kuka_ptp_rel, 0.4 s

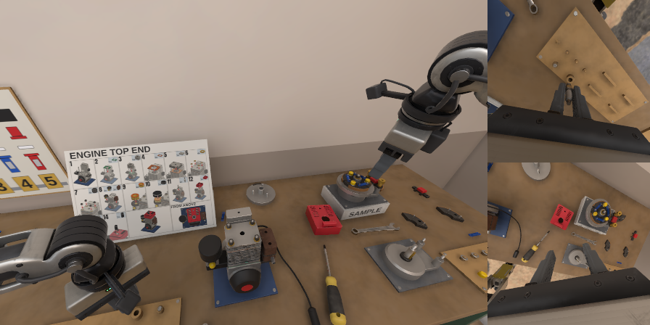R joints 107 77 -86 116 -93 98 3, 409 -362 317, 28 -11 -95, 54 -80 25, 53. L joints 67 57 -88 127 -111 84 104, 326 198 86, 1 0 -100, -55 84 0, 15. Torso joints 449. Base. Camera 128 -14 542, 82 -13 -55, -16 -99 0

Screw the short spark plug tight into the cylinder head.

L: PTP_REL {A1 9.94, A2 -12.23, A3 6.83, A4 -1.91, A5 13.20, A6 11.04, A7 22.45}
L: GRIP(6.5)
